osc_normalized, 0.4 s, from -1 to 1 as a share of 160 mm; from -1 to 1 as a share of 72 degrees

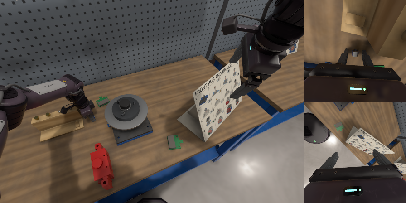R 444 -234 454, 29 0 -96, 94 -19 28, 110. L 596 352 16, 4 -7 -100, 86 52 0, 42. Base. Head 0 50. Camera 133 0 719, 63 0 -77, 0 -100 0

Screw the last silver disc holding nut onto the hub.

[0.000, 0.000, 0.000, 0.000, 0.000, 0.000, -1.00, 0.006, -0.004, 0.000, 0.006, 0.002, 0.000, 1.00, 0.000, 0.000, 0.000, 0.000, 0.000]
